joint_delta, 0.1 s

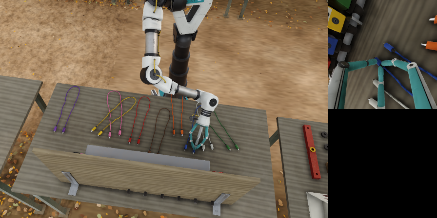R joints 55 16 -106 83 15 -85 -58, 641 -79 12, 60 -37 -71, -61 36 -71, 12, tips 0 -23 199, 8 -1 197, -7 -1 197. Torso joints 505. Base. Camera 1186 -473 1426, -50 16 -85, 23 97 5

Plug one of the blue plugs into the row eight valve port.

R511510509529507481492504t500500500i482499494m518498493 B500500500
